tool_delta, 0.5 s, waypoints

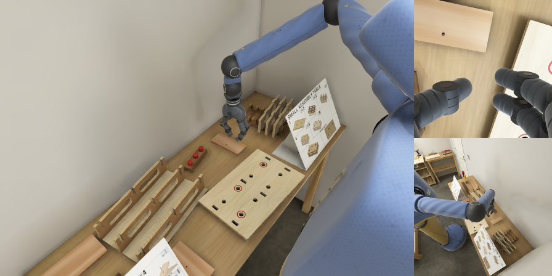R 87 919 1041, 4 100 -2, 84 -5 -54, 24, tips 0 -24 176, 15 22 178, -15 22 178. Base. Camera 1083, -3 67 74, 100 5 0

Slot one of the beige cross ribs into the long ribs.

R689555499502500500499t500500500i500501500m500499500 B500500500
